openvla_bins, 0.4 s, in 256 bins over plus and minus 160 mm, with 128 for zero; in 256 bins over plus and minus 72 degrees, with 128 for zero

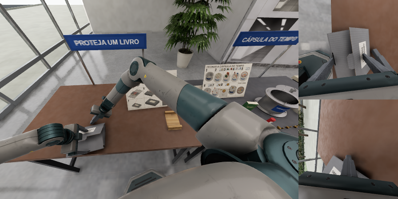R -427 170 746, -69 61 39, 68 34 65, 0. L -397 258 616, -7 47 88, -24 -86 44, 118. Base. Camera 689, 0 -67 -74

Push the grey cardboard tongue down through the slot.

130 132 124 128 128 128 0 127 126 131 132 127 129 214 128 128 128
